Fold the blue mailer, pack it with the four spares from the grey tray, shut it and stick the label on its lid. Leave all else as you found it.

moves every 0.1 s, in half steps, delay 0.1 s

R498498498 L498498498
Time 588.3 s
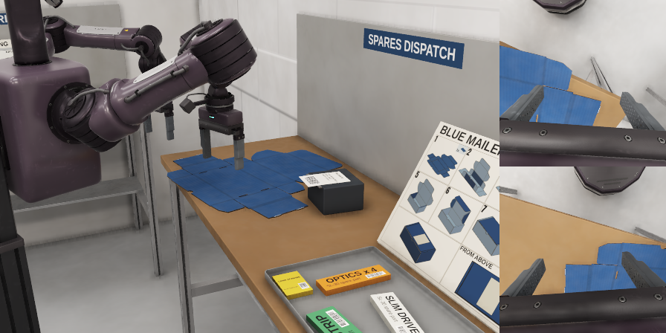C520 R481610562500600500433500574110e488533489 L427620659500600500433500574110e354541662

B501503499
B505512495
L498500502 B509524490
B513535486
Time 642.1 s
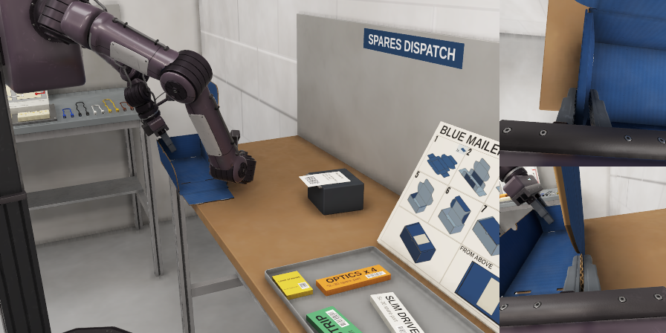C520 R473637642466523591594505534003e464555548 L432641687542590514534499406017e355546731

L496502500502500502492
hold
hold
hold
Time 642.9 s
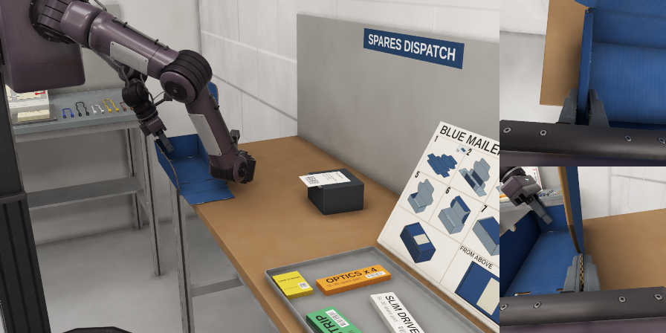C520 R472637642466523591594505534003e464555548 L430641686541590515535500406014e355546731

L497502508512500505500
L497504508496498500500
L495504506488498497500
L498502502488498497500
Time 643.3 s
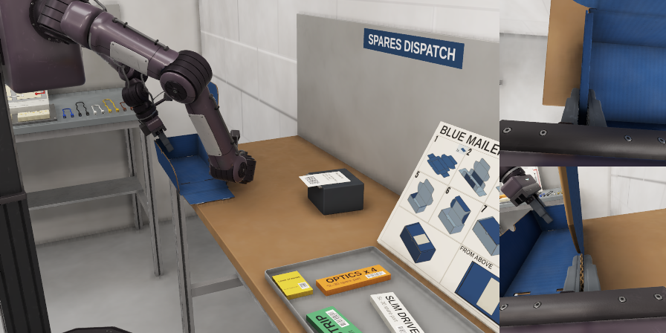C520 R472637642466523591594505534003e464555548 L430640687541590515534500406010e355546730

L496500500496500500500
L496500502506500503497
L498500502506500503497
L498500502502500500497
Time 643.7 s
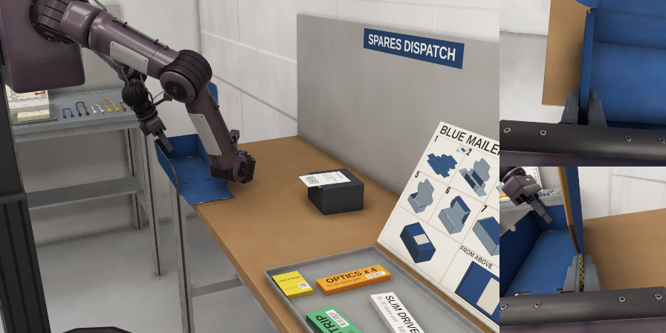C520 R472637642466523591594505534003e464554548 L430641687541590515534500406010e354546731

hold
hold
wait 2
R500500498500500498514 L498500500500500500495
hold
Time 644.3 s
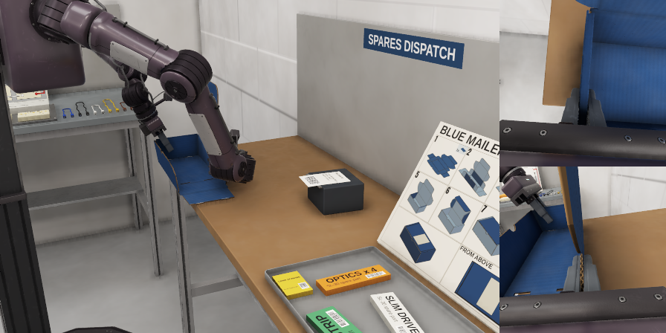C520 R472637642465523591594505534003e464554548 L430641687541590515534500406009e354546731

hold
hold
hold
hold
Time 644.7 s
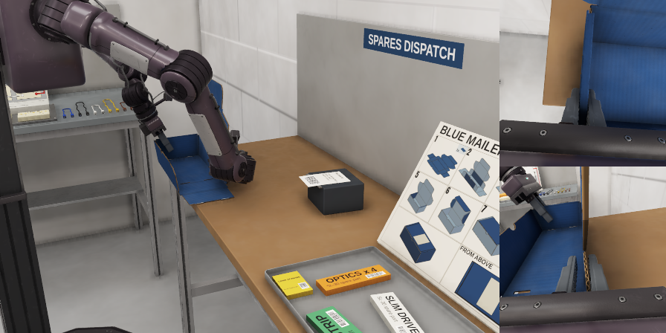C520 R472638642466523591594505534017e464555548 L430641687541590515534500406009e354546731

R498498500
hold
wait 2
R501500486493504493533
R508502459480508478500e514442459
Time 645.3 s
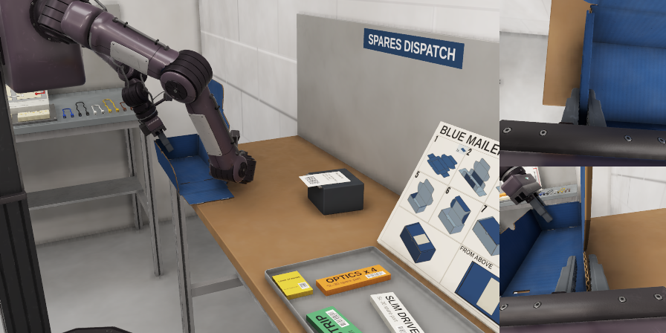C520 R473638642466524591594504534017e464555548 L430641687541590515534500406009e354546731

R507506442471508469500e510426441
R496508439467508469500e500432440 L498500500
R477510450464508473500e493444447
R453512465462506476500e488460455
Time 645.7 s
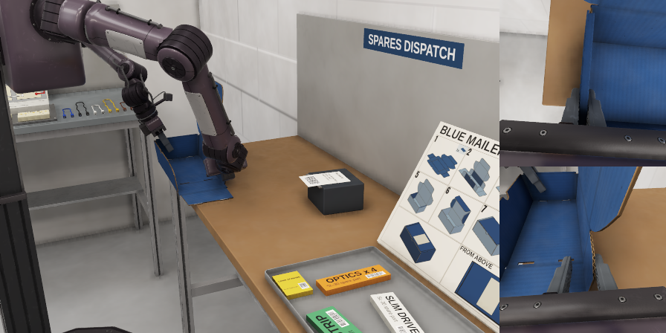C520 R473639630481549585596490528038e465540537 L430641687541590515534500406009e354546731

R437510484465502483500e487482467
R433506504475500490500e490502481
R438504522484500497500e494520497
R448502541e501530514
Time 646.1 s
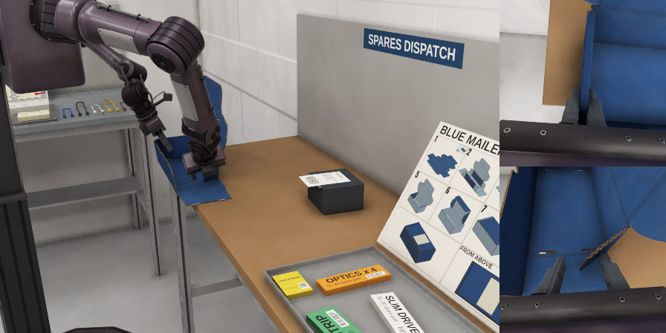C520 R460641628489569572595485528050e462536528 L430641687541590514533500406009e354546731

R467498555e511526533
R486498563500500500500e520518548
R504498561
R517498550
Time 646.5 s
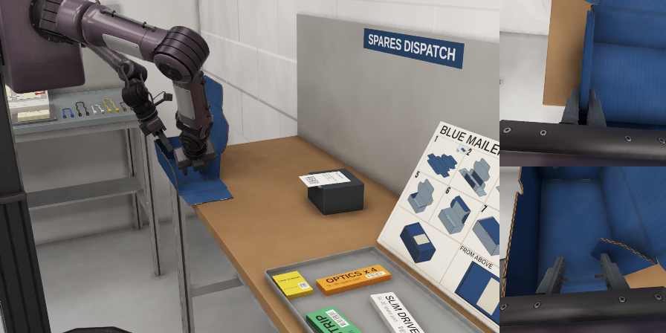C520 R455642640489570571595486529050e464541534 L430641687541590515534500406009e354546731

R519498532
R509498513
R493498487500500500460
R480498456500500500460
